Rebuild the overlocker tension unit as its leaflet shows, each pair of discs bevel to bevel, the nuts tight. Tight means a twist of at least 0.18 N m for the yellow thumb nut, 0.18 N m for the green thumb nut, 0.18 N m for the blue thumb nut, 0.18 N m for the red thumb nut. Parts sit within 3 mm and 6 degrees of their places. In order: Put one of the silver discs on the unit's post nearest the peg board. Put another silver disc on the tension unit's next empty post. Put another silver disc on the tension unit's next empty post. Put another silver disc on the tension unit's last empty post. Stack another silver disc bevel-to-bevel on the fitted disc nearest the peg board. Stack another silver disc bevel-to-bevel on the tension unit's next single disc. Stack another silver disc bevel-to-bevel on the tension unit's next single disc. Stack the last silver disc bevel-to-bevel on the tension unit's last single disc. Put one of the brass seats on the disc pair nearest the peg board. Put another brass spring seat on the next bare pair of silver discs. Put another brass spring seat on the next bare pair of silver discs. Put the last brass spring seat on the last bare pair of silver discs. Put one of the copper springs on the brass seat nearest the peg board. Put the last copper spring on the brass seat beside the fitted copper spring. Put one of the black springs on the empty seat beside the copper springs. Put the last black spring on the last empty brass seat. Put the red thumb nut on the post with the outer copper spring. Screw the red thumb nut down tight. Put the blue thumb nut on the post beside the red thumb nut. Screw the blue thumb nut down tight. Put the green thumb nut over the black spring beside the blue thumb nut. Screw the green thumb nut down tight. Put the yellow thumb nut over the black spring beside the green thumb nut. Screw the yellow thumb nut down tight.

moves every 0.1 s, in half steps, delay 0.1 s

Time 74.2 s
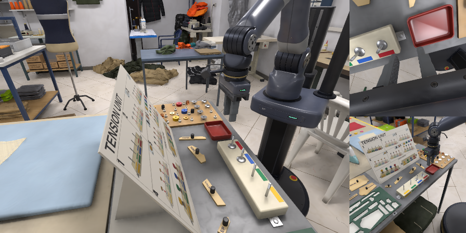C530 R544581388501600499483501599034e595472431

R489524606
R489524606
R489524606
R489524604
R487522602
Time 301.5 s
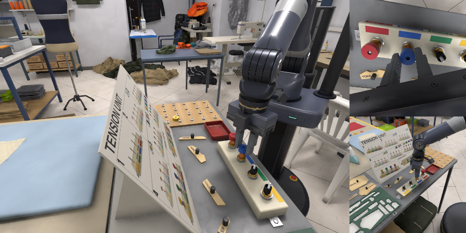C530 R548589354500600500558500419026e590485412

hold
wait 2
R500498504500546500500
R500500504500590500500
R500500504500608500500
R500498504500610500500
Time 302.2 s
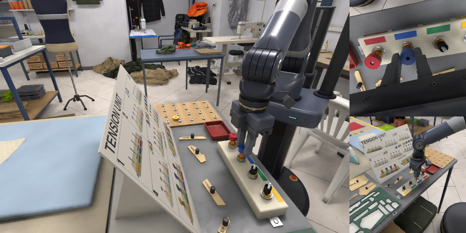C530 R548589354500600500520500402025e590485412

R500498504500612500500
R500500504500612500500
R500500504500612500500
R500500504500610500500
R500500504500612500500
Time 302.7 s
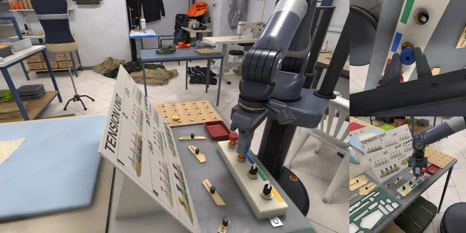C530 R548589354500600499426500432025e590485411

R500498504500614500500
R500498506500612500500
R500500506500610500500
R500500506502610500500
R502500506502614500500
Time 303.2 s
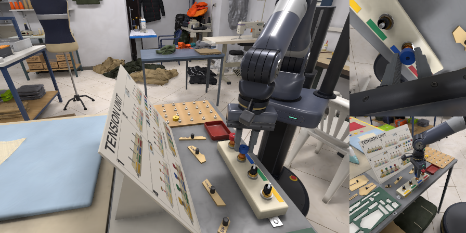C530 R548589354500600499404501528025e590485412

R502500504500612500500
R502498504500610500500
R502498504502612500500
R502500504502612500500
R502500504500612500500
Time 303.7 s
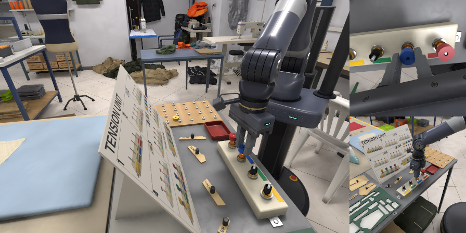C530 R548589354500600499475501597025e590485412

R502500504500612500500
R502500504500610500500
R502500504500610500500
R502500504500610500500
R502500504500612500500
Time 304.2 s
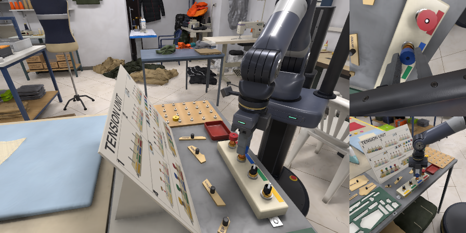C530 R548589354500600499570501571025e590485412

R502500504500610500500
R502500504500610500500
R502500504500612500500
R500498502500604500510
R500498502500564500508
